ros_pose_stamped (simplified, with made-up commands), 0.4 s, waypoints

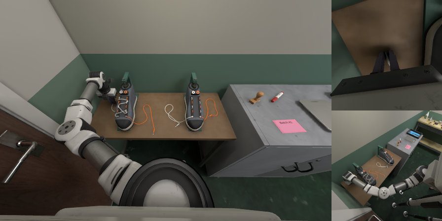R 796 393 13, 10 1 -100, 1 -100 -1, 15. Base. Camera 247 1 595, 63 1 -77, 1 -100 0
pose: {position: {x: 0.7962, y: 0.3926, z: 0.0131}, orientation: {x: -0.999, y: -0.006, z: -0.048, w: 0.007}}
gripper: {position: 0.0148}
base: {forward: 0.0000, left: 0.0000, turn_left: 0.000}

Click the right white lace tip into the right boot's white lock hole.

pose: {position: {x: 0.7836, y: 0.3924, z: 0.0165}, orientation: {x: -0.962, y: -0.003, z: -0.275, w: 0.006}}
base: {forward: -0.0004, left: 0.0007, turn_left: -0.001}
